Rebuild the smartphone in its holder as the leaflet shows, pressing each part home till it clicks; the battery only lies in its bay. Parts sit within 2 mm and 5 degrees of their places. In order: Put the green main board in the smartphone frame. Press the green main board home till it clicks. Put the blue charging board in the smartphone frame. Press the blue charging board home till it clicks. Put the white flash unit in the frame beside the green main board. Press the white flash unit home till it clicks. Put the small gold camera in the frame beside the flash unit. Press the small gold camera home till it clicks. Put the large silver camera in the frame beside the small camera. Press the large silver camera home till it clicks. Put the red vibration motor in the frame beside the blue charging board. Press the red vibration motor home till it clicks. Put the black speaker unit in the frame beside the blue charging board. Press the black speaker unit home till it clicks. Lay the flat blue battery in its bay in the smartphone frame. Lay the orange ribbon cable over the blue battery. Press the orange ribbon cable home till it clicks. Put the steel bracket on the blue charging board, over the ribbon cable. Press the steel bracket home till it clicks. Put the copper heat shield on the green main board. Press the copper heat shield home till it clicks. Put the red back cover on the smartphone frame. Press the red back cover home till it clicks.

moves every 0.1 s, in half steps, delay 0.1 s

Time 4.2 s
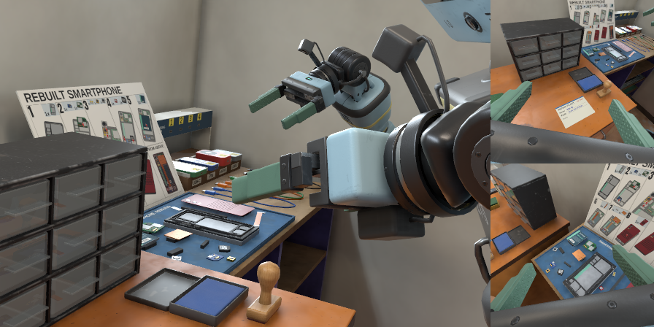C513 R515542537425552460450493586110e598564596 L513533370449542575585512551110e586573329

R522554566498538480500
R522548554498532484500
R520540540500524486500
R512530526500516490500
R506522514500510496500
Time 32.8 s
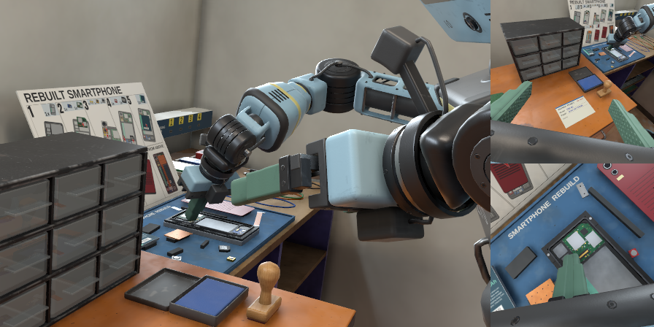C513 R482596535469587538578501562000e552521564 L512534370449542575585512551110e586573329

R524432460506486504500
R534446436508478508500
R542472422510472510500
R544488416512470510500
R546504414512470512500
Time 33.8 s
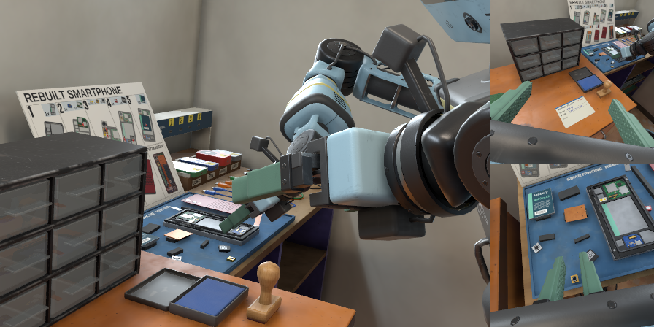C513 R501590500439574530544500590021e548513552 L513533370449542575585512551110e586573329

R506534490
R502520498
R500510500
hold
hold
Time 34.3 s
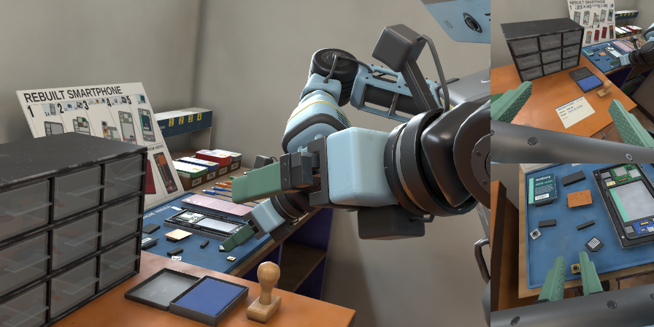C513 R503597498438573528542500591021e546518549 L513533370449542575585512551110e586573329

hold
R500514500
R500526500e496512494
R500524500
R500512500
hold
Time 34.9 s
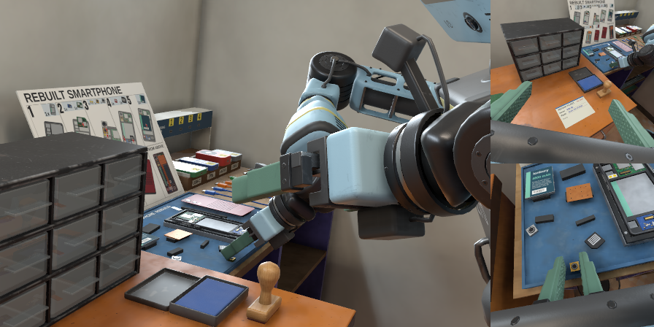C513 R503601498438573528541500591021e545521548 L513533370449542575585512551110e586573329

hold
R500500500500500500488
hold
hold
hold
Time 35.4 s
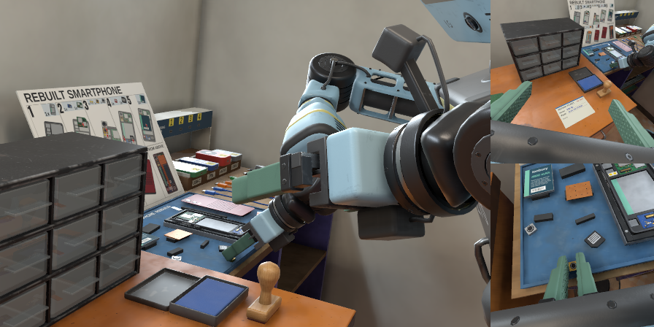C513 R503601498438573528542500591012e545521548 L513533370449542575585512551110e586573329

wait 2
R494492508
R488484518
R478482536
R468484550500498500500
R456484566e524480550
R450484574e526480550
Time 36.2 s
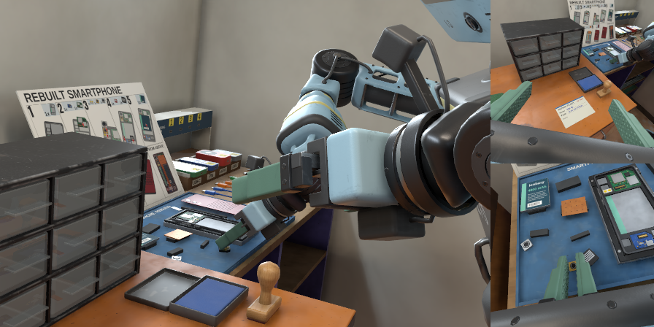C513 R497597507438573528541500591012e549517557 L513533370449542575585512551110e586573329

R448486578500498500500e528490552
R448490580e526496548
R450488576e524494540
R454494570500498500500e520498532
R462498556e514502524
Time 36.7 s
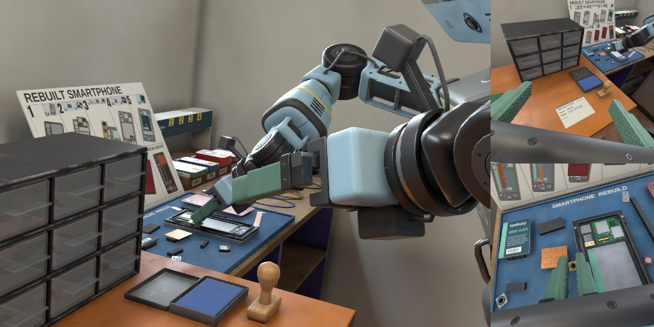C513 R483594528437573527540500592012e556515569 L513533370449542575585512551110e586573329

R472502542e512508516
R486506524e504506508
R494508508
hold
hold
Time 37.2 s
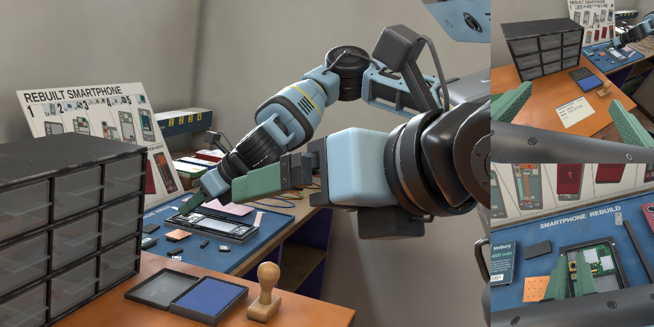C513 R478595536437573527539500592012e557517571 L513533370449542575585512551110e586573329

hold
hold
R502506500
R502512500
R500510500
R498504500
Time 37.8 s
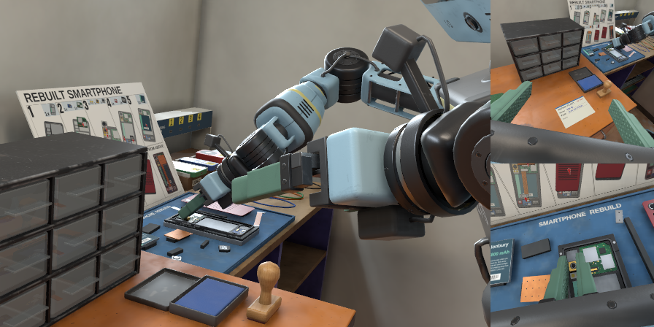C513 R478597536437573527539500592012e557517571 L513533370449542575585512551110e586573329

R500502500
hold
R500500500
hold
R500500500500500500510
R500498500500500500506
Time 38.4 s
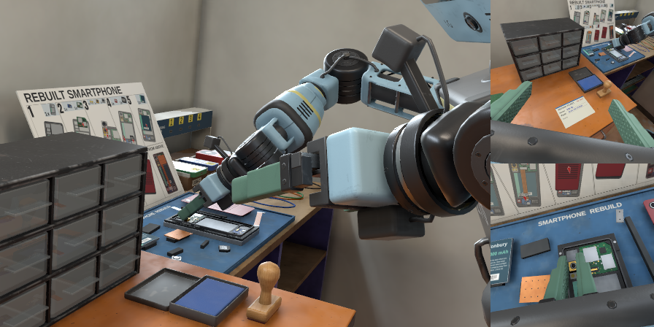C513 R478597536437573527539500592016e557518571 L513533370449542575585512551110e586573329

hold
hold
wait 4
R500498500
R500494500
hold
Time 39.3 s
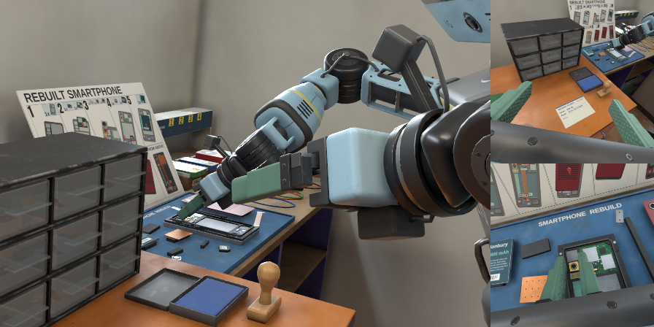C513 R478597536437573527539500592018e557518571 L513533370449542575585512551110e586573329

R500498500500500500482
hold
R500502504
R502506504
R502512502
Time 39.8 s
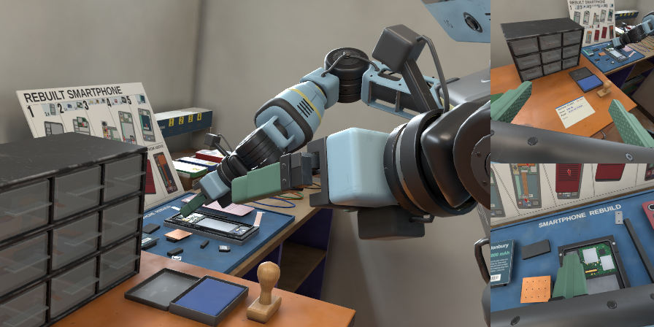C513 R478597536437573527539500592000e557518571 L513533370449542575585512551110e586573329

R502516502
R502520502
R502528504
R504534504
hold
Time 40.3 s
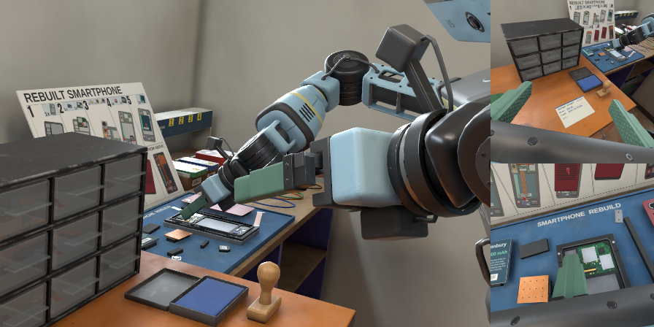C513 R478598536435571527539501592000e557519572 L513533370449542575585512551110e586573329

hold
R504516504e498496496
R504496502498498494500e504486502
R504466492498486496500e514472512
R502440480500472498525e524460518
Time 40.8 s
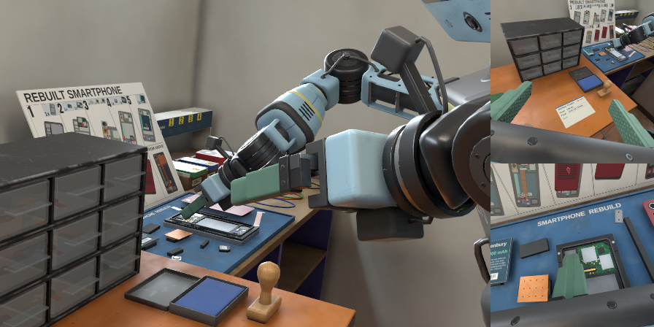C513 R478597536436573525537501593000e557518572 L512534370449542575585512551110e586573329

R500442466500458500500
R500470456500448500500e528500534
R496480452500442502500
R498494452500440502500
R500500452500440502500
